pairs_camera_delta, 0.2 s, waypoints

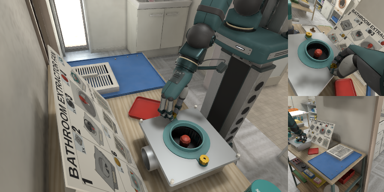R 88 55 563, 2 83 55, -75 38 -54, 12, tips 12 31 124, 21 60 125, 4 57 125. Base. Camera 496, 5 -77 -64

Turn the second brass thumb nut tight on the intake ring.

position x=-1 y=-1 z=+1 rotation rx=-4.2 ry=+7.4 rz=+1.7 grip=-12 thumb thumb_x=+7 thumb_y=+20 thumb_z=-7 index index_x=-1 index_y=-14 index_z=-6 middle middle_x=+1 middle_y=-6 middle_z=-3 | base forward=+0 left=+0 turn_left=+0.0
